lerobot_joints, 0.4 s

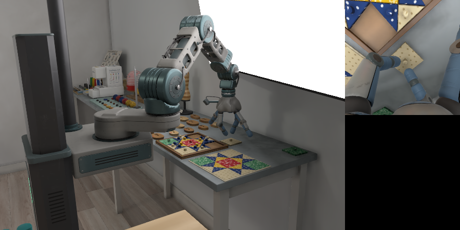R joints 42 -65 42 91 1 44 19, 594 63 57, 4 0 -100, 100 6 4, 18, tips 0 -18 158, 124 0 138, 0 18 158, -124 0 138. Torso joints 569. Base. Camera -244 -963 465, 46 85 -24, 87 -48 -3
{"j1.pos": 41.7, "j2.pos": -65.3, "j3.pos": 42.3, "j4.pos": 91.3, "j5.pos": 1.1, "j6.pos": 44.3, "j7.pos": 19.1, "grip.pos": 11, "thumb_x.pos": 0.0, "thumb_y.pos": -18.4, "thumb_z.pos": 157.9, "index_x.pos": 123.6, "index_y.pos": 0.0, "index_z.pos": 138.5, "middle_x.pos": 0.0, "middle_y.pos": 18.2, "middle_z.pos": 157.9, "ring_x.pos": -124.0, "ring_y.pos": 0.0, "ring_z.pos": 137.9, "t1.pos": 569.0, "forward.pos": 0.0, "left.pos": 0.0, "turn_left.pos": 0.0}

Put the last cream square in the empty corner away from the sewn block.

{"j1.pos": 41.8, "j2.pos": -65.5, "j3.pos": 43.3, "j4.pos": 91.8, "j5.pos": 1.1, "j6.pos": 42.7, "j7.pos": 19.2, "grip.pos": 23, "thumb_x.pos": 0.0, "thumb_y.pos": -28.3, "thumb_z.pos": 157.8, "index_x.pos": 123.1, "index_y.pos": 0.0, "index_z.pos": 139.0, "middle_x.pos": 0.0, "middle_y.pos": 28.2, "middle_z.pos": 157.9, "ring_x.pos": -124.1, "ring_y.pos": 0.0, "ring_z.pos": 137.8, "t1.pos": 569.0, "forward.pos": 0.1, "left.pos": 0.0, "turn_left.pos": 0.0}
